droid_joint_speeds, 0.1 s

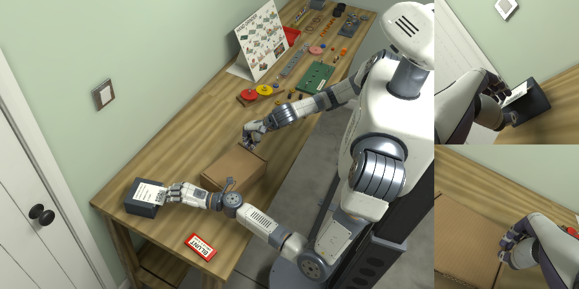R joints 20 33 -52 125 3 -94 81, 440 -115 130, 3 16 -99, 93 -36 -3, 5, tips 15 36 125, 21 56 125, 4 56 126, -12 57 122, -28 90 109. L joints 4 12 -23 86 105 28 -90, 625 184 86, 74 9 -67, -66 -8 -74, 30, tips 15 -25 125, 21 -69 125, 4 -69 125, -12 -70 122, -27 -72 109. Torso joints 874. Base. Camera 241 815 1136, 23 -64 -73, -93 -36 2

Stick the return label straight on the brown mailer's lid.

[0.00, 0.00, 0.00, 0.00, 0.00, 0.00, 0.00, 0.97, 0.000, 0.004, 0.010, 0.010, 0.020, 0.010, 0.000, 0.000, 0.000, 0.000, 0.000, 0.000, -0.004, -0.023, 0.000, 0.00, 0.00, 0.00, 0.00, 0.00, 0.00, 0.00, 0.69, 0.000, 0.000, 0.000, 0.000, 0.000, 0.000, 0.000, 0.000, 0.000, 0.000, 0.000, 0.000, 0.000, 0.000, 0.000, 0.000, 0.000, 0.000, 0.00]
